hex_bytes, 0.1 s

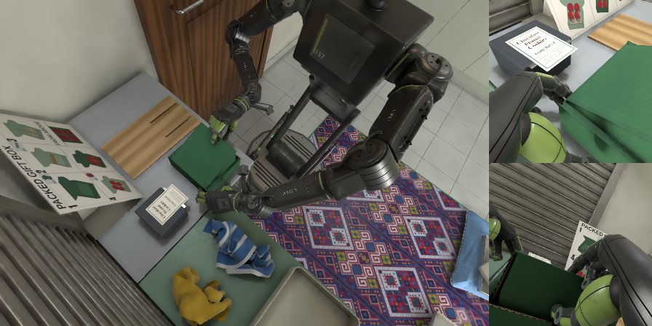R -17 757 406, -37 64 -67, -52 -74 -41, 26, tips 16 19 124, 15 76 126, 6 44 71, -10 41 64, -21 40 58. L -25 811 250, -15 81 57, 95 -4 31, 76, tips 15 -1 124, 24 -93 125, 6 -92 125, -10 -40 66, -21 -39 60. Base. Camera 872, 9 91 40, 100 -10 0

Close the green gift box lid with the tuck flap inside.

7F97D67F78D27C47F9B4880080080080080080080080080080080080080080080080080080080080080035A800800800800800800800800800800800800800800800800800800
